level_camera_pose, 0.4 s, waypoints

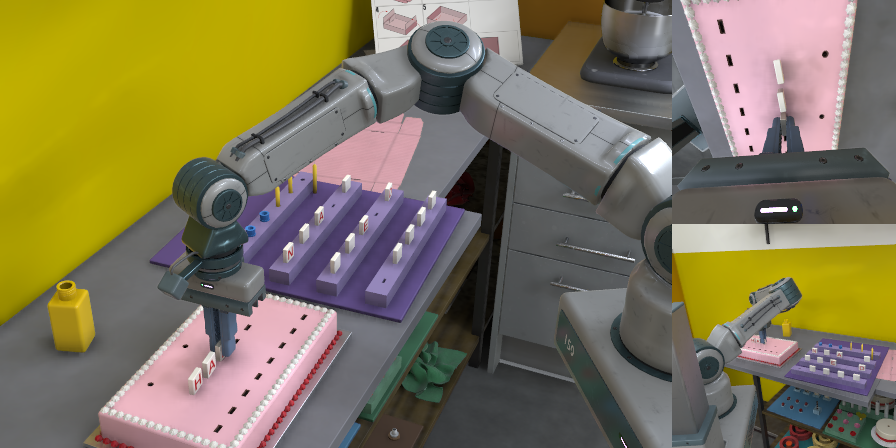R -147 735 950, 0 100 0, -92 0 38, 7. Base. Camera 804, 0 50 86, 100 0 0
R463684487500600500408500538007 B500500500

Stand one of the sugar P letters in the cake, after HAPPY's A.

R463685487500600500408500538004
